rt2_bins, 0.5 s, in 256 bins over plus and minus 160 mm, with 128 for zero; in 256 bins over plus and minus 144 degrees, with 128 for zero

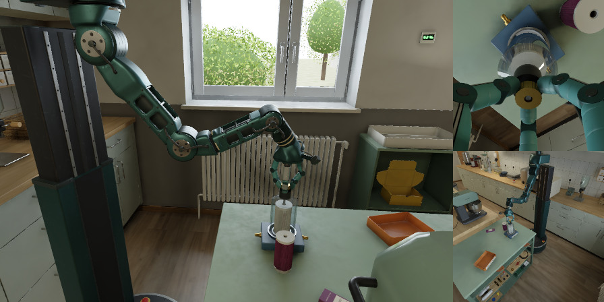R 557 211 217, -1 1 -100, -80 -60 0, 23, tips 0 -20 152, 17 10 152, -17 10 152. Base. Camera 680 -601 640, -35 87 -35, 93 38 0

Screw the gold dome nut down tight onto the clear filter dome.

0 127 128 127 128 128 153 203 128 122 130 135 132 131 120 133 131 128 128 128
